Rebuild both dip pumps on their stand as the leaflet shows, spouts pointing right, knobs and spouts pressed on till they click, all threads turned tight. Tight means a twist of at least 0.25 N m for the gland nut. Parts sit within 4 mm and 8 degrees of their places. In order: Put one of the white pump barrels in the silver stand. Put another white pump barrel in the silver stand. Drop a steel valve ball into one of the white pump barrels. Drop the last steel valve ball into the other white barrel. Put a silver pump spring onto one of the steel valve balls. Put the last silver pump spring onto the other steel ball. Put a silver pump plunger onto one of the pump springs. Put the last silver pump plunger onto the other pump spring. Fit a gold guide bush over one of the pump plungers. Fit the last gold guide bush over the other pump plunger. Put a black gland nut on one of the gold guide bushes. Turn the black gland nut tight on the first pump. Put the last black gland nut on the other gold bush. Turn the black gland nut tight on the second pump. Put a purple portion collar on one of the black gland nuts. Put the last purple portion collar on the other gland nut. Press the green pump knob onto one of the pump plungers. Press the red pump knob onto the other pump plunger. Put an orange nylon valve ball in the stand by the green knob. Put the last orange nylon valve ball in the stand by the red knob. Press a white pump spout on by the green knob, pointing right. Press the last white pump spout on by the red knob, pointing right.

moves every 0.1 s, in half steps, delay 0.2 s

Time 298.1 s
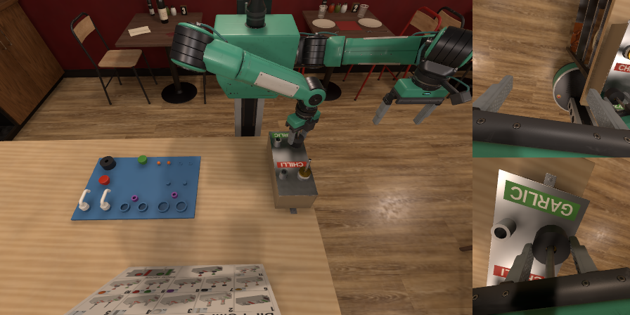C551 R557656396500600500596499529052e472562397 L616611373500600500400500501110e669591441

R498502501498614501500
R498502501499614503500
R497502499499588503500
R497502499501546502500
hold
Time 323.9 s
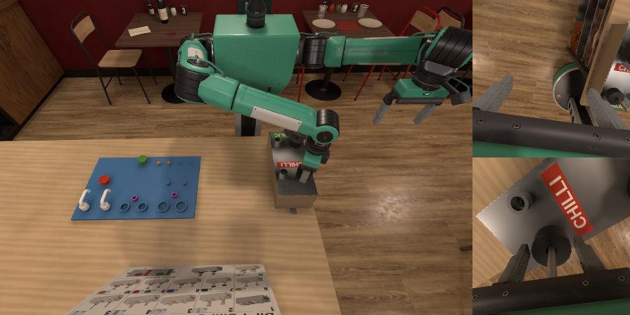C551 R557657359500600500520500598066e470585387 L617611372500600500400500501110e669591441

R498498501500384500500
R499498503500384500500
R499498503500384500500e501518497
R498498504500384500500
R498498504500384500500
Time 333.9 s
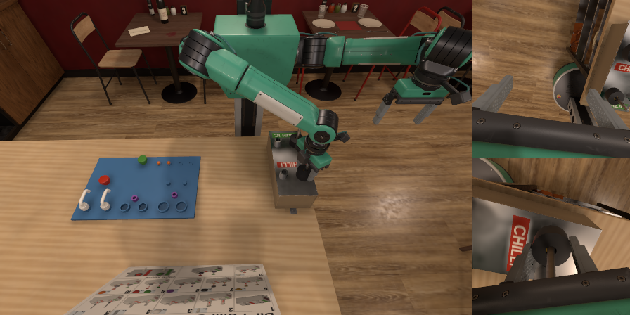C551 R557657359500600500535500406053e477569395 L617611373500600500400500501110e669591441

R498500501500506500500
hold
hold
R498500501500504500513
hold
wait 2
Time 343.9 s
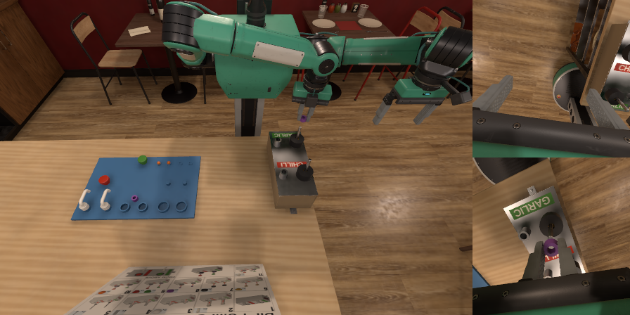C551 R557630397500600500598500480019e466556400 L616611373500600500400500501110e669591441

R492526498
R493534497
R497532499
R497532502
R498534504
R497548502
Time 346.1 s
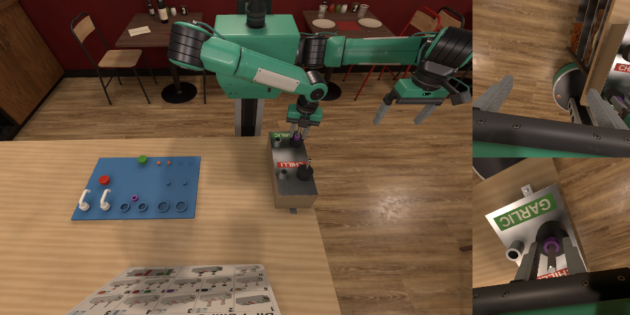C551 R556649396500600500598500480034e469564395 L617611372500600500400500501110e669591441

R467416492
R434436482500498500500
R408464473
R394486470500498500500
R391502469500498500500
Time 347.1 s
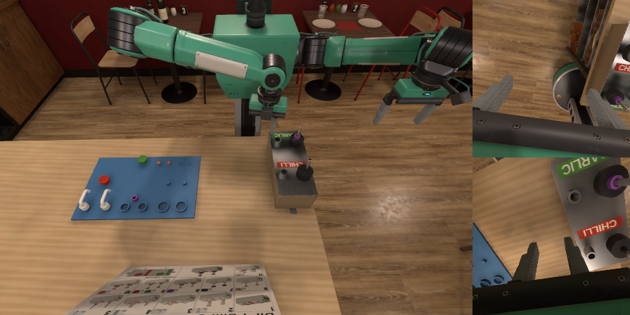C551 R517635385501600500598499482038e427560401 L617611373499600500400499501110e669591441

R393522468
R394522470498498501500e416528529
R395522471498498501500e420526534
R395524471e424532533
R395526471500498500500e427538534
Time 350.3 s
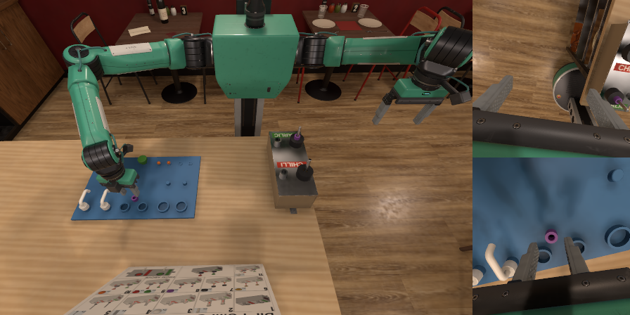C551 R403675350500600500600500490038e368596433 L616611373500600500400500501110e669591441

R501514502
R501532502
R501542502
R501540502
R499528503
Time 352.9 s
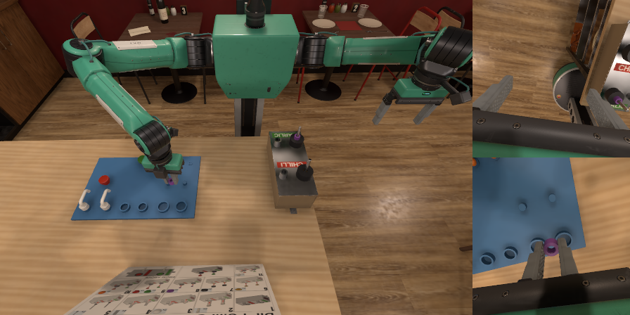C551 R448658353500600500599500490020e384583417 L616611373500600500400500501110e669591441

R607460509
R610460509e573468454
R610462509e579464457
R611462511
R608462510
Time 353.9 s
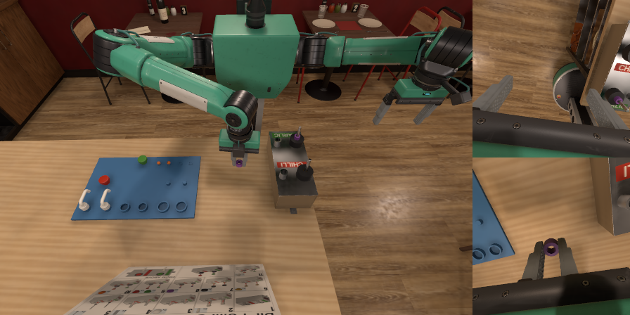C551 R506638357500600500599500490020e424569397 L616611372500600500400500501110e669591442

R611470511e604486485
R611470511e606490488
R610472509
R605476510
R598482509
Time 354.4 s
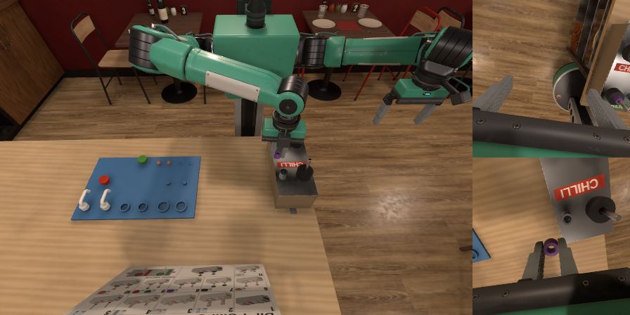C551 R535631358500600500599500490020e450565393 L617611373500600500400500501110e669591441

R584490509
R566496508
R544504506
R525510503
R509508504
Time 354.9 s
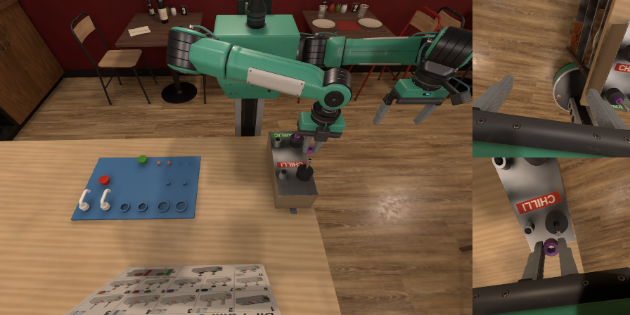C551 R556629360500600500599500490020e469567394 L617611373500600500400500501110e669591441

hold
R498500504
hold
hold
hold
R497498502
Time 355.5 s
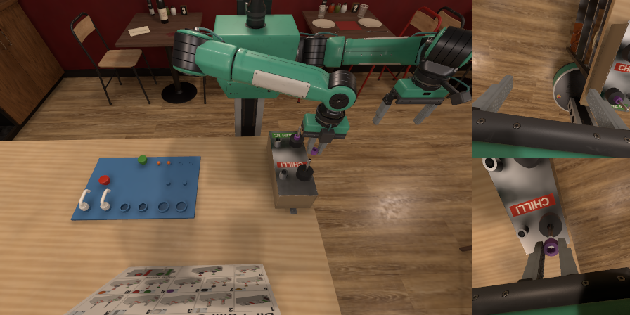C551 R558630360500600500599500490020e471568394 L617611373500600500400500501110e669591441

R494498501
hold
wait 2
R496512500
R493526497
R495534496
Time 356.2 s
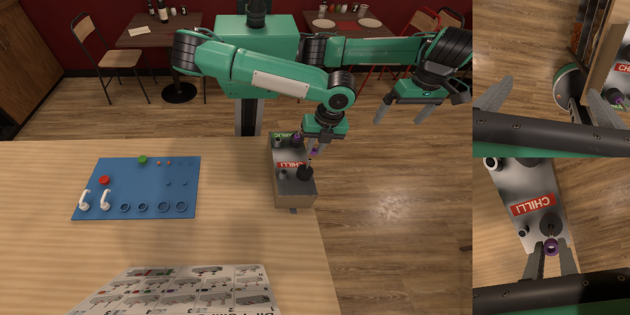C551 R557630360500600500599500490020e471568393 L617611373500600500400500501110e669591441

R497532499
R498534504
R498536504
R498548501
R498558501
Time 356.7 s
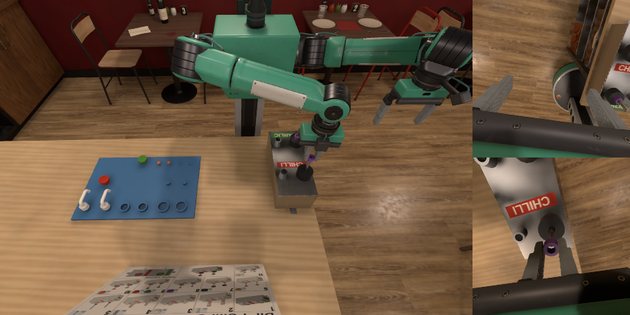C551 R557640359500600500600500490020e470573391 L617611373500600500400500501110e669591441

R497556502
R497540502
R498520504
hold
hold
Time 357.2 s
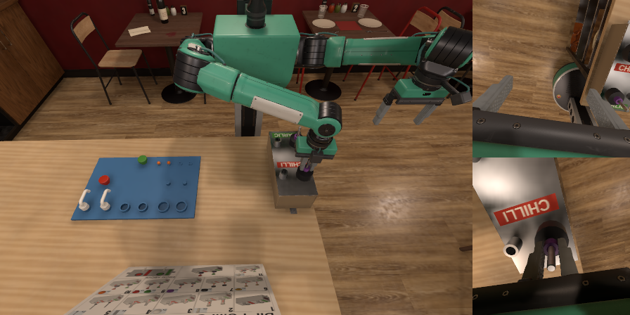C551 R557653359500600500599500490020e471578389 L617611372500600500400500501110e669591441

hold
R498498501500500500514
hold
hold
hold
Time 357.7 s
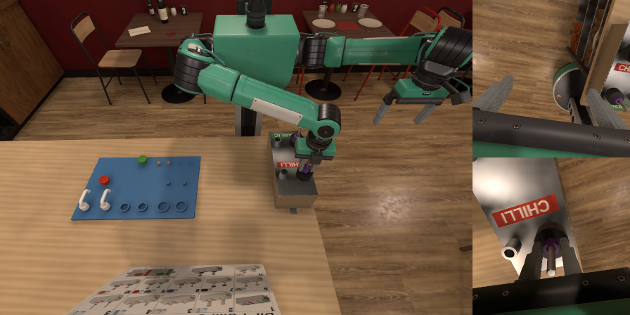C551 R557653359500600500600500490034e471578389 L617611373500600500400500501110e669591441

R497494502
R497480502
R497462502
R499432503
R493412504
R466416510
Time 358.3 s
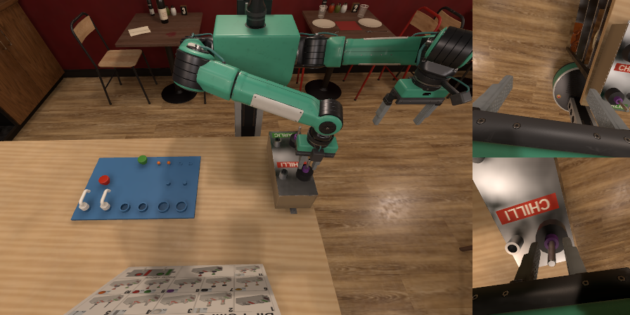C551 R557645359500600500600500490034e470575390 L616611372500600500400500501110e669591441

R432434516e439456512
R405462522
R392486523
R388502525
R388508525501500502519
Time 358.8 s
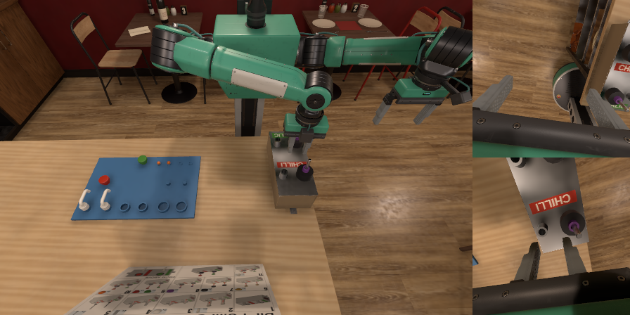C551 R539632363500600499600500490034e452565394 L616611373500600500400500501110e669591441

R388514525
R388516525
R389518527
R389520527e401508531
R390522524e405510536
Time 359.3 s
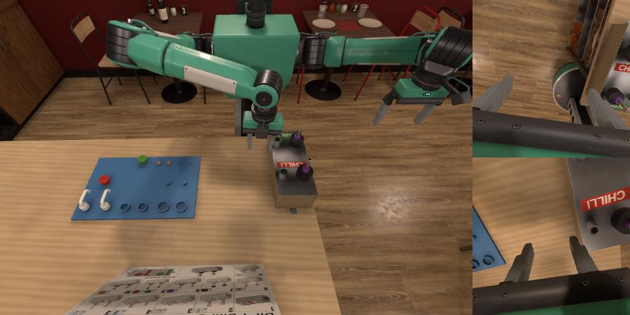C551 R511635369500600500600500490053e424565399 L617611373499600500400499501110e669591441

R390520524
R391524526
R393524525500500500500
R391526526
R393526525e415528560
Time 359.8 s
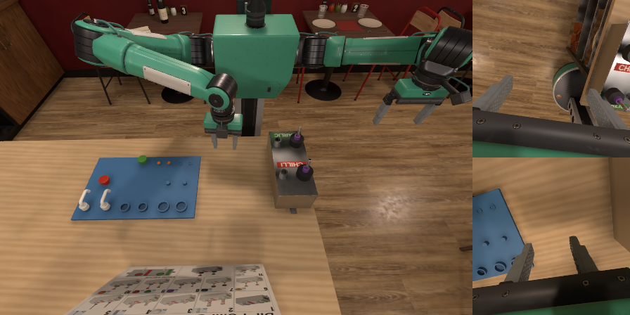C551 R483642375500600500600500490053e399570411 L616611373499600500400499501110e669591442

R393526525
R394526524
R393530525
R393532525
R393532525e437548580
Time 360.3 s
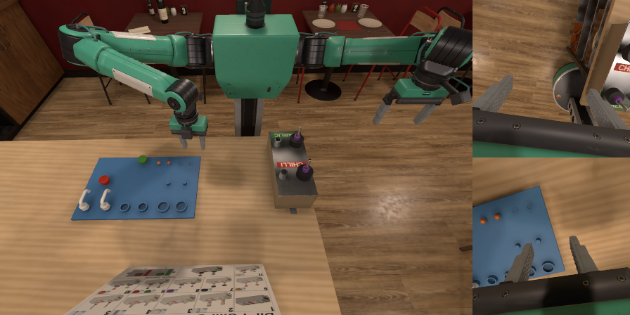C551 R455649381500600500600500490053e376580429 L616611373500600500400500501110e669591441

R394532524e442548584
R397532524e449552584
R397534524e454556585
R396538523e460558587
R399538523e472554579
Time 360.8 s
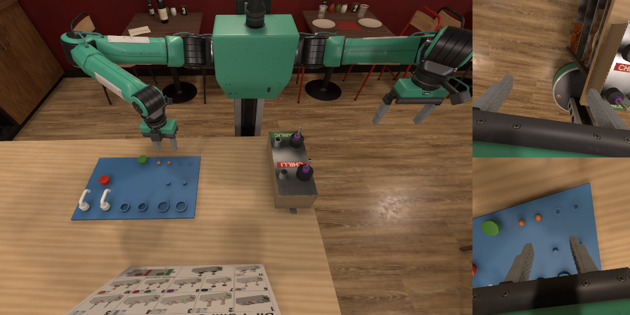C551 R428658388500600500600500490053e361594452 L616611373500600500400500501110e669591441

R405540522e475558577
R416538520
R428536517
R445532513
R465528508
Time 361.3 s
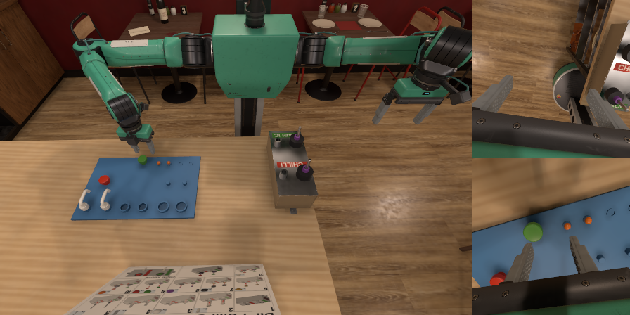C551 R405669393500600500600500490053e355608471 L616611373500600500400500501110e669591441

R482522504
R492512503
hold
hold
hold
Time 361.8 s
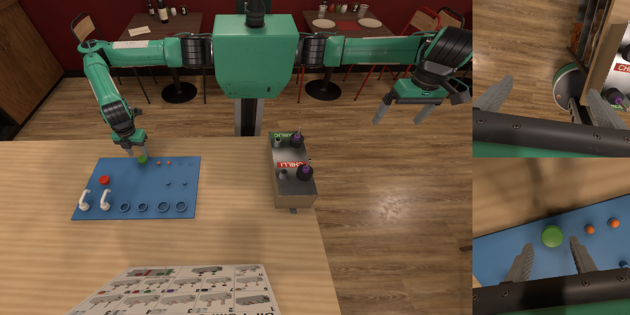C551 R399674394500600500600500490053e355610475 L616611373500600500400500501110e669591441

hold
R504498502
hold
hold
R501498502
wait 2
R499514503
R499530503
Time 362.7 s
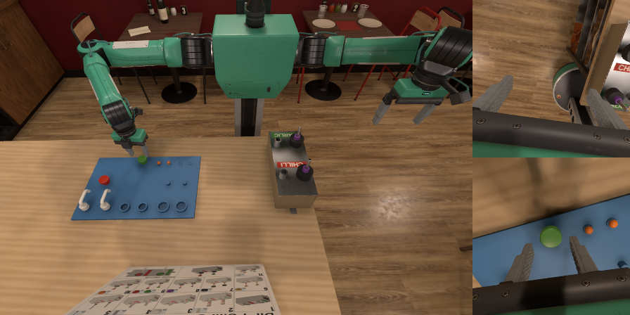C551 R400674394500600500600500490053e355610475 L616611373500600500400500501110e669591441

R499542503
R501540502
R501526502
R501512502
hold
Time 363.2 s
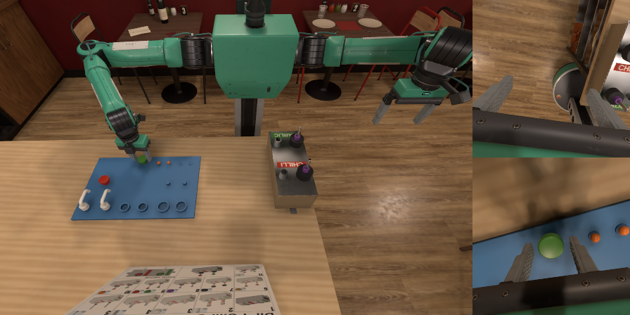C551 R400682394500600500600500490053e355610473 L616611372500600500400500501110e669591441

hold
R499498503500500500460
R498498501500500500460
R500498500500500500460
R501498502500500500490
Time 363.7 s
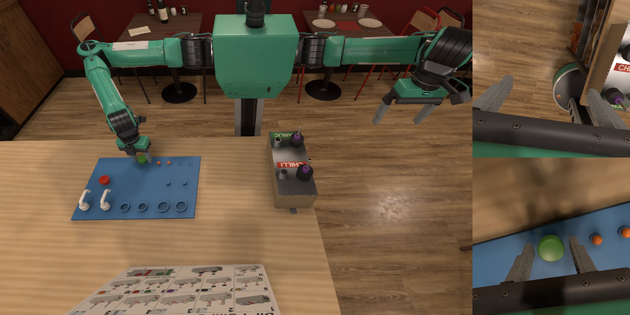C551 R400683394500600500600500490037e355610473 L616611373500600500400500501110e669591441

R501496502500500500490
R501482502500500500490
R507464503
R531448504
R561440504
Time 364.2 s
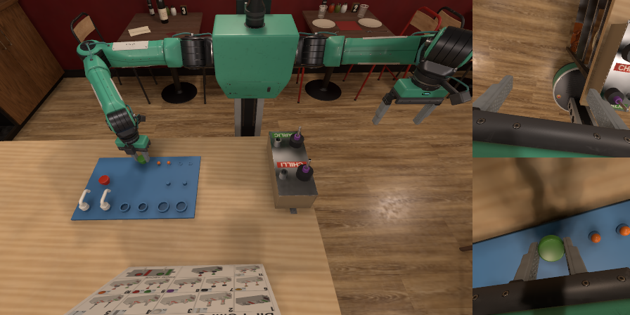C551 R400680394500600500600500490035e355610474 L616611373500600500400500501110e669591441

R585440504
R595446504500500500500
R599450504
R600452506
R603454506
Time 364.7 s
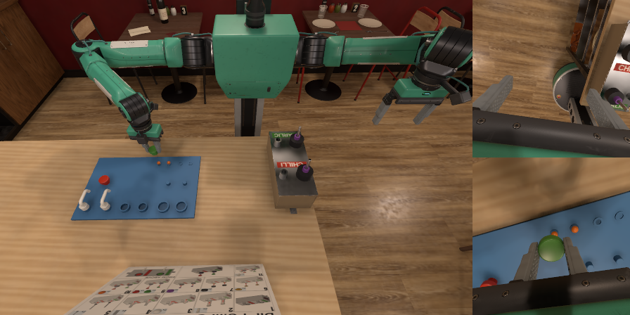C551 R421665394499600500599501490035e357604461 L616611372500600500400500501110e669591441

R603456506
R605458505e542444412
R602460505
R602460505
R605460505
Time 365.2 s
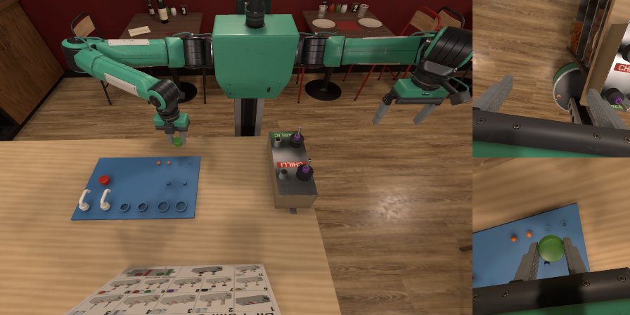C551 R448654395499600500599501490035e367591439 L616611372500600500400500501110e669591441

R605460505e575444416
R605462505e580444421
R605462505e586448427
R605464505e590456432
R605464505e594458439
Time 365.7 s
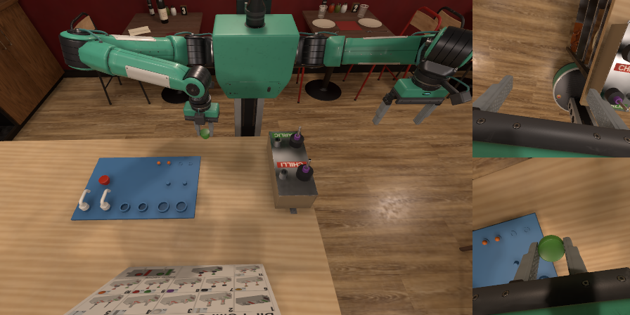C551 R475644396499600500599501490035e387576418 L616611373500600500400500501110e669591441

R605464505e595460445
R603466506e598464453
R602466505
R605468505
R605468505
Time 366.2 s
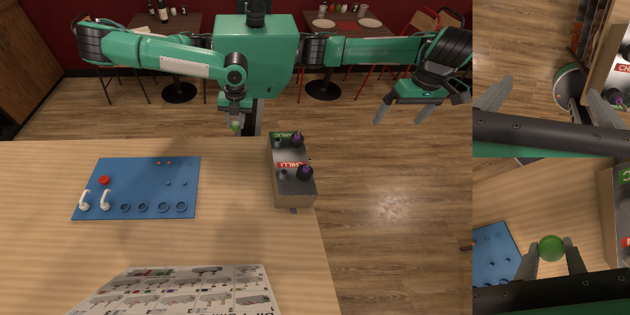C551 R503635396500600500599500490035e412566404 L617611373500600500400500501110e669591441

R603470506
R603470506
R605472505
R605474505
R599478504e601488496
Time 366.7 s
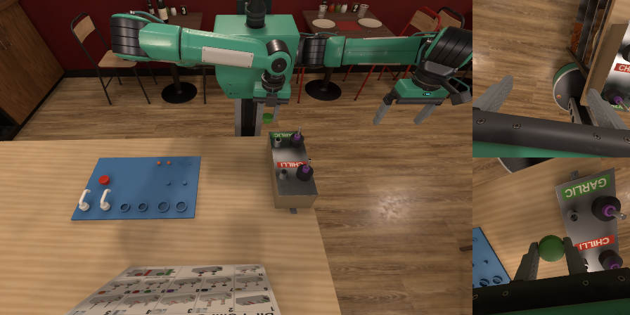C551 R531628397499600500599501490035e440560398 L617611373500600500400500501110e669591441

R592484504e593492501
R576490504
R560498505
R540506503
R523510502
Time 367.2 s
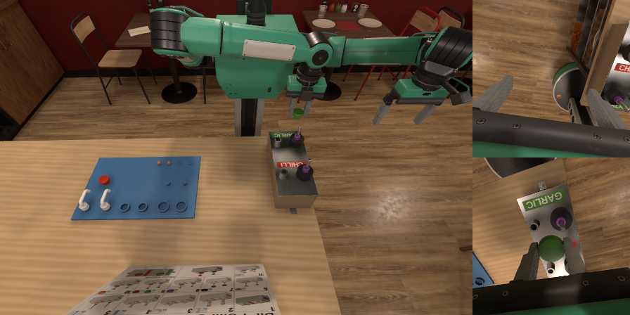C551 R554624397500600500600500490035e462558398 L617611373500600500400500501110e669591441

R508508502
hold
hold
hold
hold
hold
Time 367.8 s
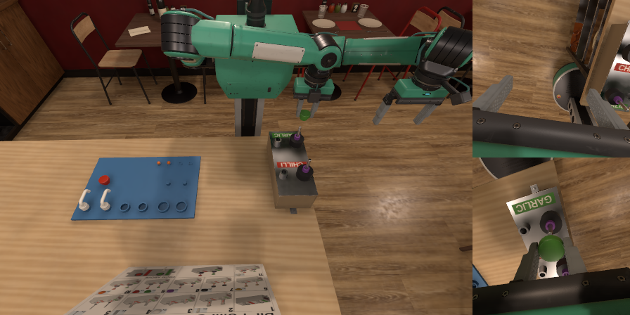C551 R557626397500600500599500490035e465559397 L617611373500600500400500501110e669591441

R495498503
hold
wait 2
R497510499
R496526498
R494538499
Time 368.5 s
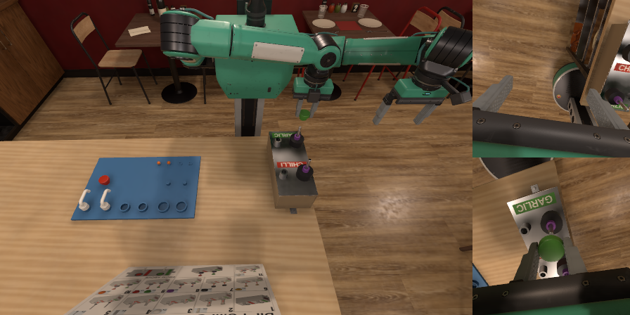C551 R557627397500600500599500490035e465560397 L617611373500600500400500501110e669591441

R494542499
R497536502
R497526502
R498522504
R498524504
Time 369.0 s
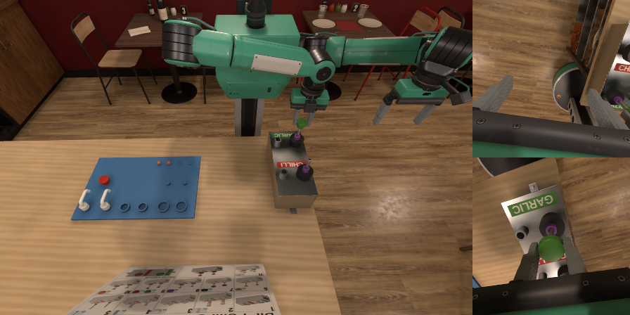C551 R556637396500600500600500490035e465563395 L617611372500600500400500501110e669591441

R498524501
R498526501
R497528502
hold
hold
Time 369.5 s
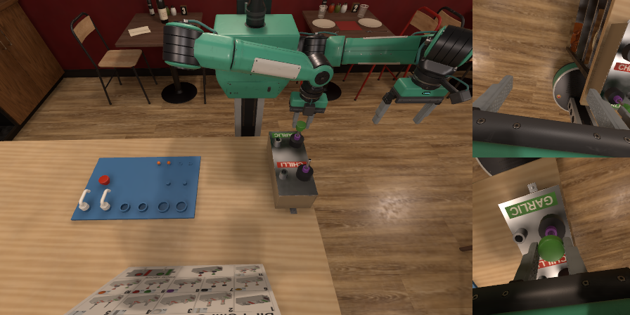C551 R556639397500600499599500490035e466564394 L616611373500600500400500501110e669591441

hold
R498506501
R497486502
R497470502
R498460504
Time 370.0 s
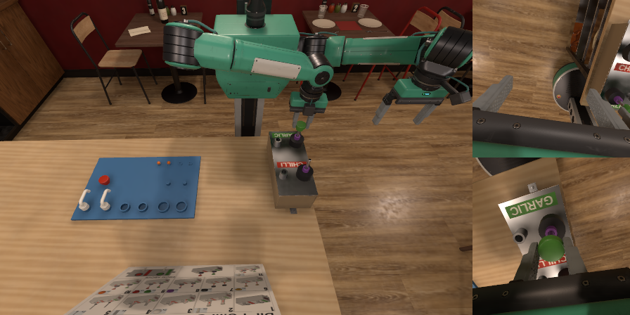C551 R556638396500600500600500490035e466564395 L617612372500600500400500501110e669591441

R498472504
hold
R497492502
hold
R497494502
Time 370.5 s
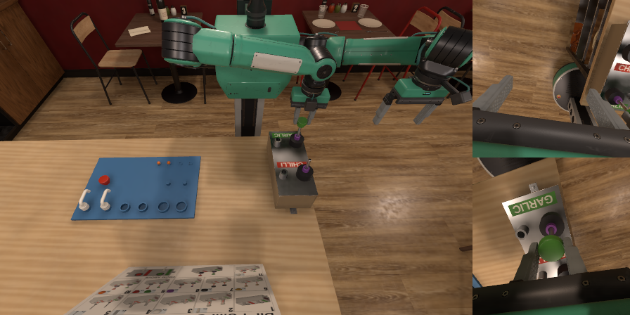C551 R556634396500600500600500490035e465563396 L617611372500600500400500501110e669591441

R497512502
R497530502500500500514
R498528504
hold
hold
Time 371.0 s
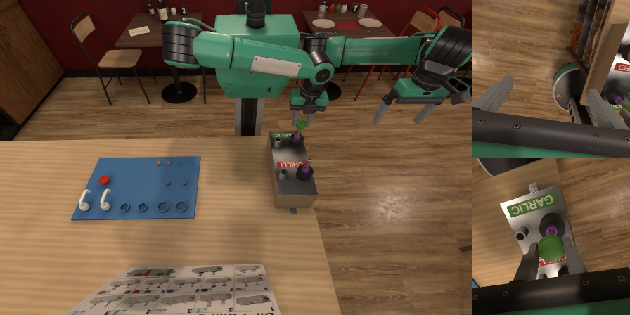C551 R556638396500600500599500490035e465564395 L616611373500600500400500501110e669591441

hold
hold
hold
R498500501
R498496501
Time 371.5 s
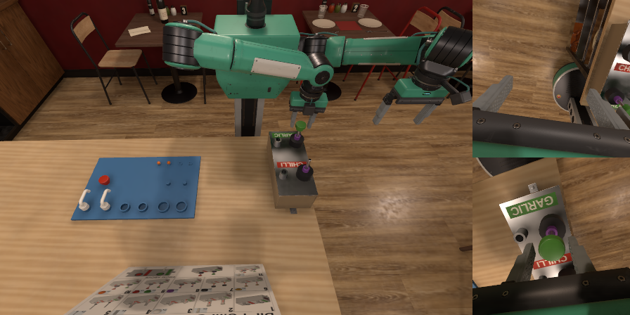C551 R556638397500600500600500490049e465564395 L616611373500600500400500501110e669591441

R498482501
R492464503
R466452498
R434450492
R404466487
R390486486
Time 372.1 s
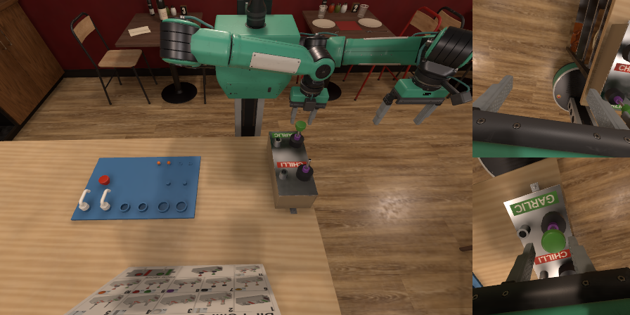C551 R552631396500600500599500490049e458561396 L617611373499600500400499501110e669591441

R384500485
R384506485501500502504
R384510485
R384512485e394516524
R386514484
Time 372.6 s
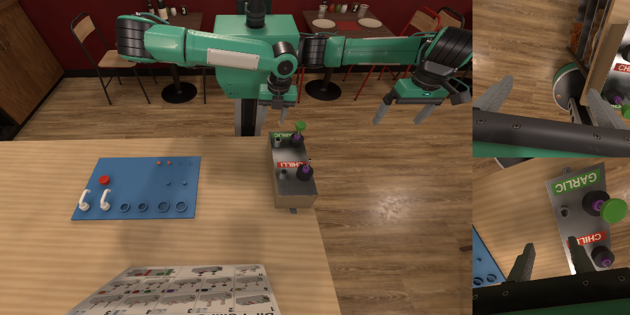C551 R524629392500600500600500490053e429563399 L616611373500600500400500501110e669591441

R387516486
R387518486
R386520484
R386520484e406532549
R387520486
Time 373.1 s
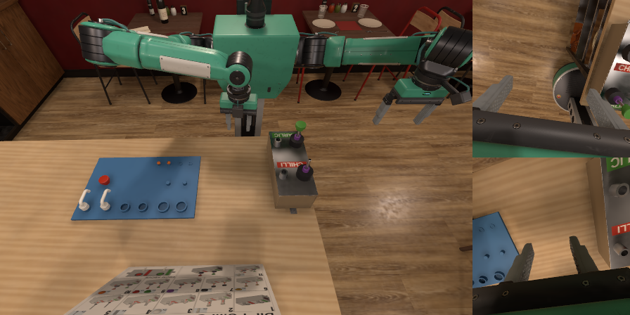C551 R494634387500600500600500490053e402570408 L616611373499600500400499501110e669591441

R387520486
R387524486498500501500
R387524486
R389524485e434540565
R389526485e442538565
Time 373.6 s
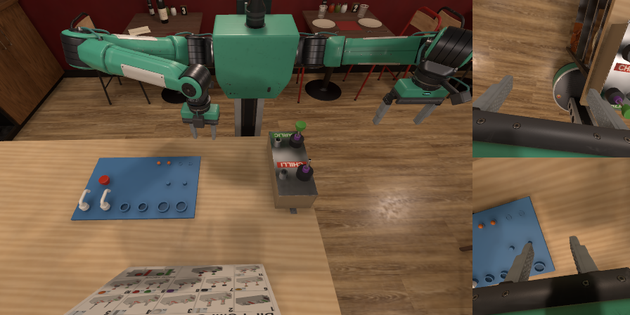C551 R465640383500600500600500490053e379581424 L616611373500600500400500501110e669591441

R389526485e445538567
R390526486
R389526485
R389530485
R392530485500500500500
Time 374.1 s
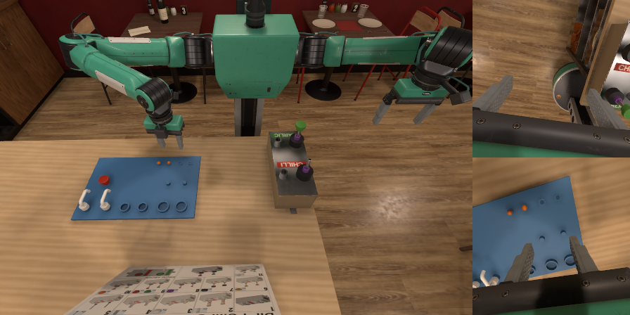C551 R436647379500600500600500490053e365592442 L616611373500600500400500501110e669591441

R392530485
R392530485
R392532485e485520540
R392532485
R393532484
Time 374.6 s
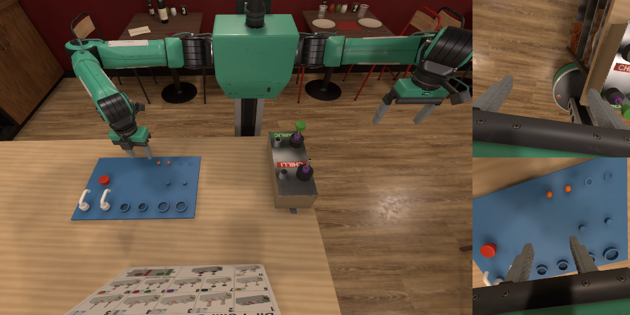C551 R407656375500600501600500490053e359601455 L616611373500600500400500501110e669591441

R394536486
R401538484
R409538486
R424534488
R444530493
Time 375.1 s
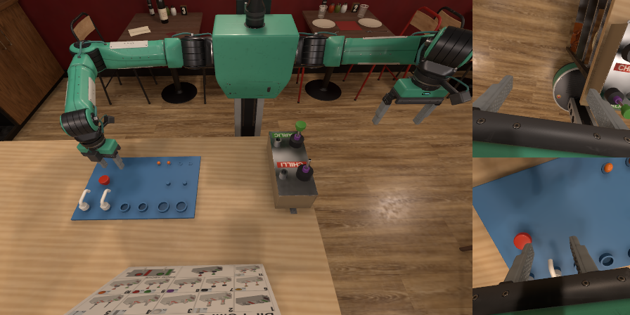C551 R380666371500600501600500490053e357605461 L616611373500600500400500501110e669591441

R463526497
R478522499
hold
R498502501
hold
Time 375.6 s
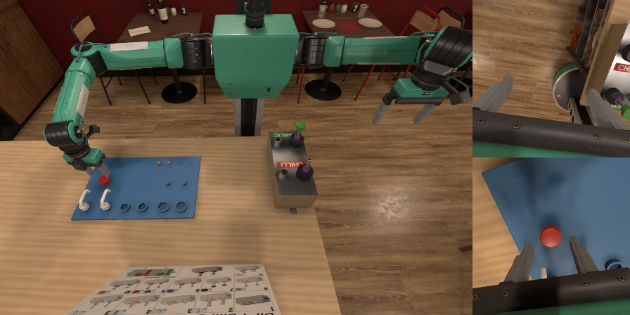C551 R368673370500600501600500490053e357607461 L616611373500600500400500501110e669591441

hold
hold
R503498501
R504498500
hold
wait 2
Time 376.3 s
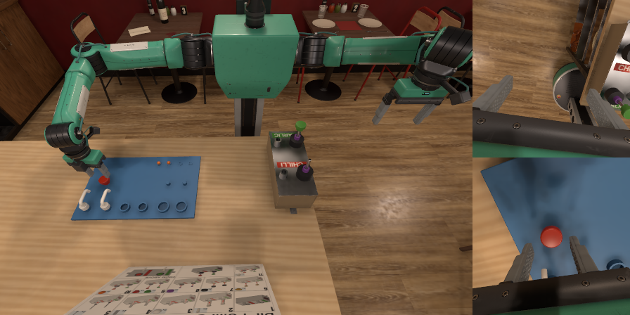C551 R368673369500600500600500490053e357607461 L616611373500600500400500501110e669591441

R501514502e502492496
R501530502
R501540502
R501540502
R499528503
R499512503
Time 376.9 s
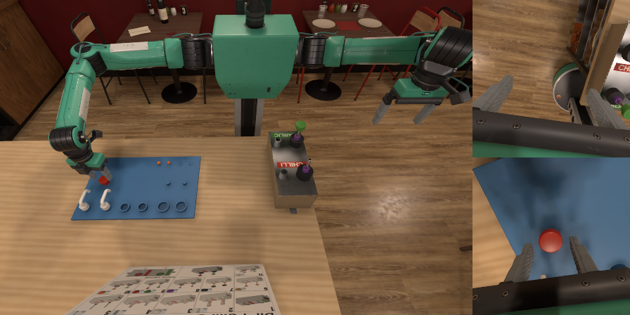C551 R369680369500600501600500490053e357607459 L616611373500600500400500501110e669591441

hold
R501498502
R501498502500500500460
R501498502500500500460
R501498502500500500460
